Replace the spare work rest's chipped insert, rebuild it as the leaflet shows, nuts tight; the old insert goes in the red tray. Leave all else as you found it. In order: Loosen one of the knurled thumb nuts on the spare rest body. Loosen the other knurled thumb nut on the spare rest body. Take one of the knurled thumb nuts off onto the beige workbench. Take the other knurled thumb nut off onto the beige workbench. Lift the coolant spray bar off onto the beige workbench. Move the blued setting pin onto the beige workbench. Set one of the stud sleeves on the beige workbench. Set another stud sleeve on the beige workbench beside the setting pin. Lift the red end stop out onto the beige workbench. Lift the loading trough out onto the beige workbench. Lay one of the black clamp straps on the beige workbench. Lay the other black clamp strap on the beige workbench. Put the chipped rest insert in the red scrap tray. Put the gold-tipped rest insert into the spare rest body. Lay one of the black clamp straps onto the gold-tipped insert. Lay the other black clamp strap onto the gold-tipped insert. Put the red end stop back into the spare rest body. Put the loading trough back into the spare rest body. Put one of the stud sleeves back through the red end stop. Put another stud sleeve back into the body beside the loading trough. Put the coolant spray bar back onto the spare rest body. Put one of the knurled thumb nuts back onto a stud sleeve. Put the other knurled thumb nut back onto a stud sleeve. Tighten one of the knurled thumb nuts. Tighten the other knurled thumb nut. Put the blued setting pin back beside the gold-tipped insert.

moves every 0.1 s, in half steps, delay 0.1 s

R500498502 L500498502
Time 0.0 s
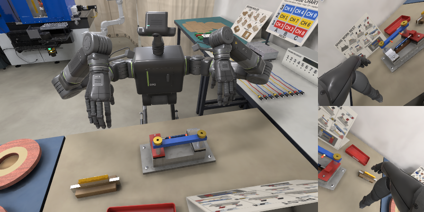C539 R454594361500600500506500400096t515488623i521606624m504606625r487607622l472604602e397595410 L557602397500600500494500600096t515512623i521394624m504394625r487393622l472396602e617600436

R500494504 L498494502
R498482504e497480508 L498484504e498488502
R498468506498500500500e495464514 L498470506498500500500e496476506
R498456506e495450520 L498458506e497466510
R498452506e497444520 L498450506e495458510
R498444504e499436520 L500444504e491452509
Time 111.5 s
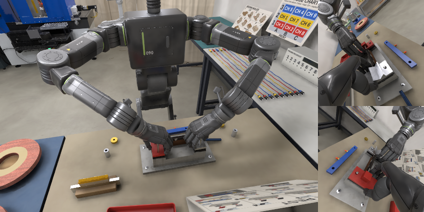C539 R494632355500600502598500520040t516520624i521575625m504574625r488574622l473571609e409561386 L534632362500600502599500514040t516480624i521425625m504425625r488426622l472429609e604567422

R500464502 L499466504t502464488
R499460504 L499458504t501465488i499520495
R499462504 L499462504
R500466502 L500466502t501466489m500511497
L500478502
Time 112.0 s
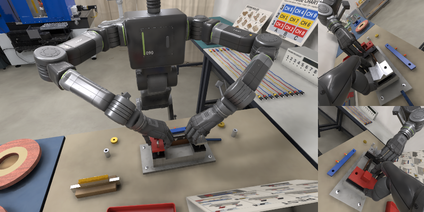C539 R494626355500600502598500520040t516520624i521575625m504575625r487574622l473571609e408558386 L534625362500600503599500513040t516480624i521425626m504425625r488426622l472429609e604565422

hold
hold
R500494502
Lt500465488
hold
R499492504 L499492504
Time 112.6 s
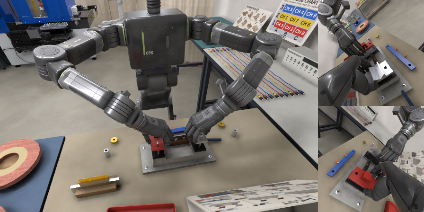C539 R494624355500600502598500520040t516520624i521575625m504575625r487574622l473571609e408558386 L534623361500600503599500513040t516480624i521425626m504425625r488426622l472429609e604564422

R499482504502498500500e504490499 L499482504t501464488i500521495m500512497e497488495
R500466502e504482499 L500466502502500500500e498482498
R500452502502500500500e504478501 L500452502504500501500e495480495
R500444502504500501500e502478500 L498442502e497478495
R497442504504498501500t500536487i500479494e502480500 L499442506504500501500e499476496
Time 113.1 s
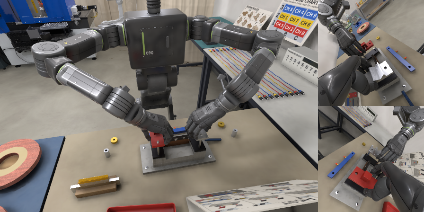C539 R494617355499600504598500521040t516520624i521575625m504575625r487574622l473571609e408555386 L534617362500600504599500513040t515480624i521425626m503425625r488426622l472429609e604561422

R493450507502496500500e500478502 L502448511504504501500t500465488i499520495e502478498
R478478522500488500500 L513478529502512500500e512494512
R460510540496478499500 L523508551496520499500e529510530
R441538561492468497500 L537538578492530501500e541524544
R427552570489462496500 L544552593490538500500e549528557
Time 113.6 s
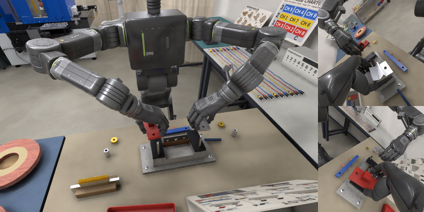C539 R488613359499600503595500532040t515520624i521574625m504575625r487574622l473571609e404552388 L537613368500600503600500503040t514480624i520425626m503425625r487425622l472429609e607558424

R422562575489460494500 L548562596488540500500e546530561
R426578572491462496500 L545576591490538500500e539536558
R439586558493468495500 L537586576491532503500e528536548
R454598545494474497500 L528598560495526503500e516538533
R473592528498486498500 L516592535498516502500
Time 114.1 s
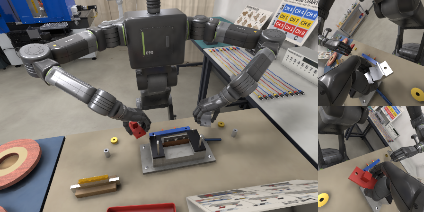C539 R471633376505600494580500560040t515520624i521574625m504575625r487574622l473571609e389560397 L548633390498600494596500472040t515480624i520425626m503425625r487425622l472429609e618566439

R487574514500494500500 L509574516t501466489i500519495
R495548503500498500500 L503548507500502500500
R497528504 L499528504
R500514502 L498514502
R499514504t500528492i499484496m500492498r501496499 L497514504t500474493i500515497m501509498r501503499
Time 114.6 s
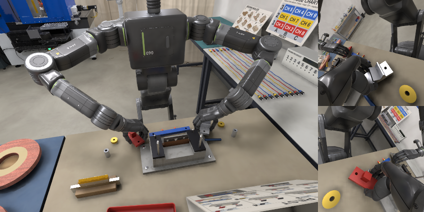C539 R469648378506600494577500564040t515520624i521574625m504575625r487574622l473571609e388569398 L550648392497600493594500467040t515480624i521425626m503425625r487425622l472429609e618574441

R500508502t500510498i500495499m500497499r500498500 L499508504t500491498i500505499m500503499r500501500
Rt500499500i500501500m500501500r500501500l500501500 Lt500501500i500499500m500499500r500499500l500499500
R500498502t500499500i500501500r500502500l500502500 Lt500501500i500498500l500498500
Rt500499500i500502500m500502500r500502500l500503500 Lt500501500i500498500m500498500r500498500l500497500
Rt500499500i500502500m500502500r500503500l500503500 Lt500501500i500498500m500498500r500497500l500497500
Rt500494499i500505500m500506500r500505500l500507500 Lt500506500i500495500m500494500r500494500l500493500
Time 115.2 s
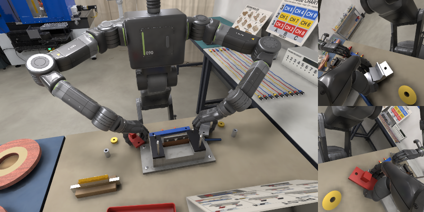C539 R469650378505600494577500563045t516517624i521577625m504577625r488577622l473573609e389570398 L550650393498600493594500467046t514483624i521423626m503423626r488423622l472427609e618575441

Rt499491499i500507500m500507500r500507500l500511500 Lt500508500i500493500m500493500r500492500l500489500
Rt499494500i500504500m500504500r500504500 L500498502498500500500t500505500i500496500m500496500r500496500
Rt500499500 Ll501495500
Lt501499500m501501500
Rt500502500
hold
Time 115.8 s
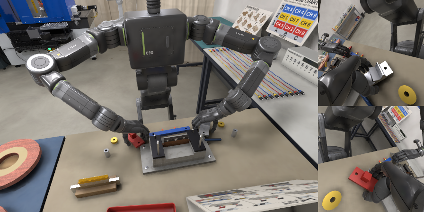C539 R469650378505600494577500564057t515511624i521583625m504583625r488583622l473585609e389570398 L550650393498600493594500467057t515489624i521417626m504418626r488417622l473415609e618575441

hold
R500484502 L500484502
R500466502e496476499 L500466500
R502434498 L498434498e506470501
R507412495500504500500 L495410493500496500500e506458499
R524400478502514502500 L484398473502486498500
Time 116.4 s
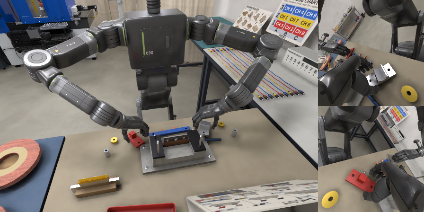C539 R469641378505600493577500563056t515511624i521583625m504583625r488583622l473585609e388566398 L550641392498600492595500467057t515489624i521417626m504418626r488417622l473415609e619572441

R543406461504526503500 L471406448504474499500
R567430441506538503500 L457432419506462499500
R580458427508546503500 L450460402508454499500
R585480424508548503500e569486457 L449480400508454499500e449486432
R578488428506546501500e568484461 L450488406506456499500e452484441
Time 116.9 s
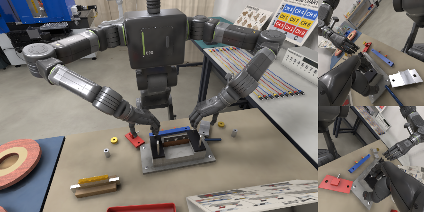C539 R483624365501600497592500538056t515511624i521583625m504583625r488583622l473585609e395558393 L541624375500600498600500496057t515489624i521417626m504418626r488417622l473415609e614565432

R557494451504534501500 L463492433502466500500
R535496472502522500500 L476496461500478500500
R516496489 L489496484
hold
hold
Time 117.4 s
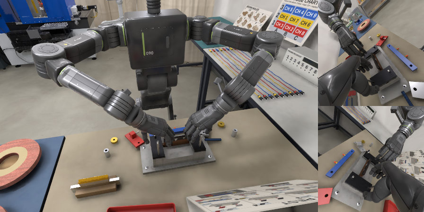C539 R494623355500600500598500517056t515511624i521583625m504583625r488583622l473585609e407556387 L534623362500600500599500517057t515489624i521417626m504418626r488417622l473415609e605563423

hold
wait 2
R499510504500502500500 L499508504500498500500
R499522504 L501520504
R497530504500502500500 L502530502500496502500
R500532502498502500500 L500532502
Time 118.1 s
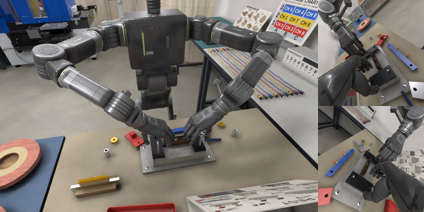C539 R494625355500600500599500517056t515511624i521583625m504583625r488583622l473585609e407557387 L534625362501600500598499518057t515489624i521417626m504418626r488417622l473415609e605564423

R500532502 L500532502
R500532502 L500530502
R500526502 L500528502
R500522502e507508497 L500522502e493508495
R500512502 L500512502
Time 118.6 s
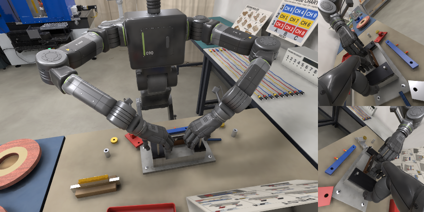C539 R494634355500600500599500516056t515511624i521583625m504583625r488583622l473585609e407562386 L534633362500600500598500519057t515489624i521417626m504418626r488417622l473415609e605569423

hold
hold
Rt500503500i500497500m500497500r500497500l500497500 Lt500497500i500502500m500503500r500503500l500503500
Rt500509500i500492500m500492500r500492500l500492500 Lt500492500i500508500m500509500r500508500l500508500
Rt500512500i500488500m500488500r500488500l500488500 L500498502t500488500i500511500m500512500r500512500l500512500
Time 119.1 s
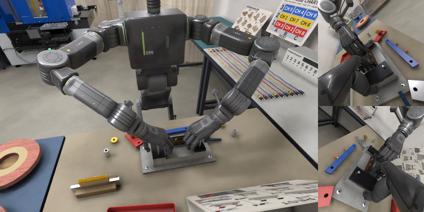C539 R494636355500600500599500516055t515512624i521582625m504582625r488582622l473584609e408562386 L534635362500600500598500519056t515488624i521418626m504418626r488417622l473416609e605569423

Rt500507500i500492500m500492500r500492500l500494500 Lt500489500i500512500m500507500r500511500l500510500
Rt501511498i500495499m500499499r500498499 Lt500494499i500503499m500502499r500501500l500503500
Rt502528493i499488497m500495498r500496499 Lt502476494i500510497m500505497r500504499
Rt504543484i499480494m500490496r500494498 Lt504461486i499518495m500510496r500506498
Ri499479494 Lt504458484i499522494m500512496
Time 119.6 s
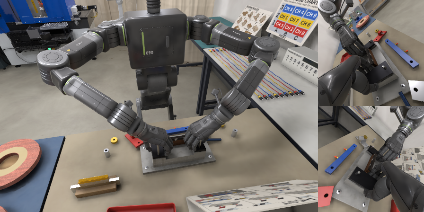C539 R494636355500600500599500516041t515519624i521575625m504576625r487575622l472575609e408562386 L534635362500600500598500519042t515481625i521425625m504425626r487425622l473427609e605569422

Rt505543483i500475493m501486496l500497500 Lt504457483i499525493m500516496l500501500
Ll500504500
Rl500497500 Lr501507499
Rm500487497 Ll500502500
Lt504459484i500524494m501515496
Lt504460485i500523494
R500496502502500500500t504542483i498477494r501494499 L500496502502500500500t504462486i500522494m500514496
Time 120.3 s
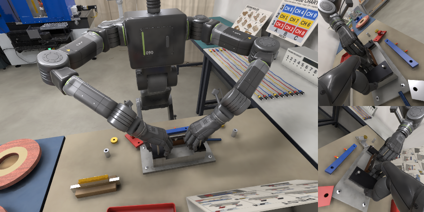C539 R494636355500600500599500516040t515520624i522574625m504575625r487575621l472571609e408562386 L534635362500600500598500518040t515480624i520425625m504425625r487425622l472430609e605569423

R500492502504496501500 L500492502504504501500t503463486r500506499
R500484502504496501500t504541484m500488497 L500484502504506501500t503464487i499521495m500513496
R500476502502496500500 L500474502
R502468502t503539485 L500468502t502465488
R501464504 L499464504i500521495m501513497
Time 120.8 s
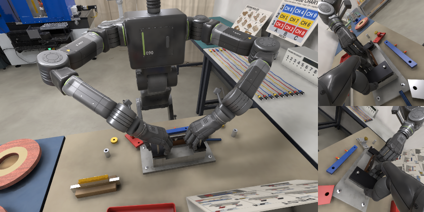C539 R494633355500600502598500519040t516521624i520575625m504575625r488575621l472571609e408562386 L534633362499600502599500515040t516480624i520425626m504425625r487425622l472430609e604569422

R500462502 L500462502502500500500
R500464502i500477494 L500464502
R500472502502500500500t502539486 L500474502t501466488i500520495
hold
Rt502538486 Lt500467489m500512496r501505499
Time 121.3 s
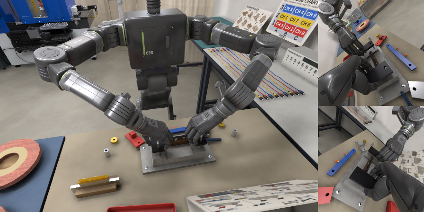C539 R494626355500600502598500519040t516520624i521575625m504575625r488575621l472571609e407559386 L534626362499600503599500515040t516480624i520425626m504425626r487425622l472430609e605565422

hold
hold
R500480502 L500480502
R500464502e498480498 L500462502e502480500
R500446502e498470502 L500446502500502500500e502470500
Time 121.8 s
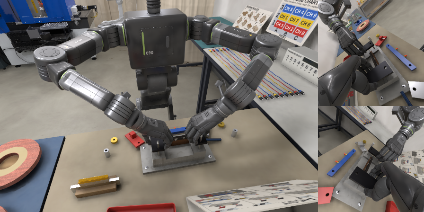C539 R494624355500600502598500519040t516520624i521575625m504575625r488575621l472571609e408559386 L534624362499600503599500515040t516480624i520425626m503425626r487426622l472430609e605565422

R499442504e502470500 L501442504
R499438504e500472502 L500438502500502500500
R497442504502502500500e497476504 L500436502
R487456502504516501500e484478509 L504438503500496500500
R475476502506536501500e466478518 L509446504502488500500
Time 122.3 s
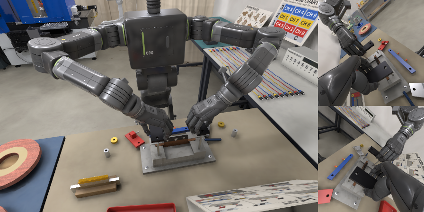C539 R493611355500600503598500518040t516520624i521575625m504575625r488575621l472571609e406551387 L534610362499600503599500514040t516480624i520425626m503425626r487426622l472430609e605558422

R455494500506562499500t501538486e443470533 L528474503504460501500
R441504500508582499500e433464543 L548504502506430501500
R439508501509588497500e441454546 L560524503508418503500
R447506503507584495500 L558528504505420505500
R449508501507578495500 L556528504505424505500t499466489m501512497
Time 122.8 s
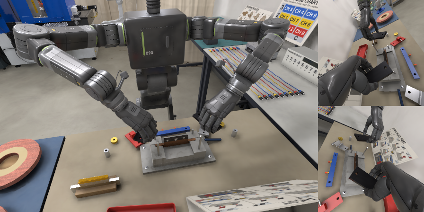C539 R481611355504600508591499458040t516520624i521575625m504575625r488575621l472571609e393543396 L544609362495600506581500558040t516480624i520425626m503425626r487426622l472430609e613553431

R451510501507572495500e472476530 L552526503503428505500
R453514502507568497500e463516524 L549526501503432507500
R453530504505572495500e456560521 L548536502503428507500e519514530
R447552501503578494500e461576515 L554550504503420507500e519548530
R451578499501570494500e477574506 L556574506503420507500e514566523
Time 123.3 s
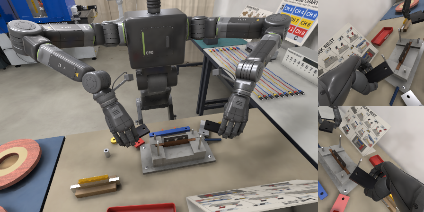C539 R469617355514599508548500412040t516520624i521575625m504575625r488575621l472571609e384542404 L557618362487599503531501595040t515480625i521426626m504425626r487425622l472430609e620552442

R468602498499548494500e497570491 L552600505501428506500e506568511
R486616501501524496500e511568482 L536612502499450504500t501467489i500518496e496562497
R496610501t500538486i500478494r500495499e518562481 L518606501500474502500e490552488
R500584502500502500500e517548485 L504582501e490540488
R499552504e512530490 L497550504e491528492
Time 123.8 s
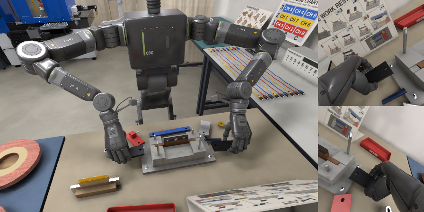C539 R464644354518598504520500402040t515520624i521575625m504575625r487575621l472571609e383560402 L566643362483599498487500599040t515480624i521426626m504425626r488425622l472430609e621568444

R499530506e507520495 L499528506e495516495
R497516504e505510497 L499516504
R500514502t500522495i500488498m501493499r500497500 L500514502t500480495i500510498m500507498r500503500
Rt500502500i500499500m500499500r500499500 L500508502t500498500i500501500m500501500r500501500
Rt500499500i500501500m500501500r500501500l500501500 Lt500501500i500499500m500499500r500499500l500499500
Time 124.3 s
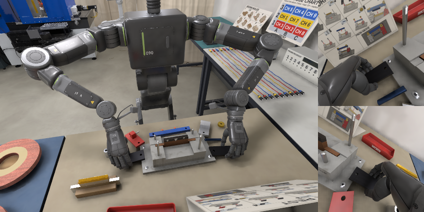C539 R464651354518598503520499402041t514520624i521575625m504575625r487576622l472571609e385565401 L566651362483599497487500599041t514481624i521426626m504425626r487425622l472430609e619572442

Rt500499500i500502500m500502500r500502500l500502500 Lt500501500i500498500m500498500r500498500l500498500
Rt500499500i500502500m500502500r500503500l500503500 Lt500501500i500498500m500498500r500497500l500497500
Rt500499500i500503500m500503500r500503500l500504500 Lt500502500i500497500m500497500r500497500l500496500
Rt500491500i500507500m500507500r500507500l501508500 Lt500508500i500493500m500493500r500493500l500488500
Rt501493500m500508500l500511500 Lt500507500l501490500
Ri500502500m500507500r500503500l500508500 Lt500504500i500497500m500497500r500497500l500493500
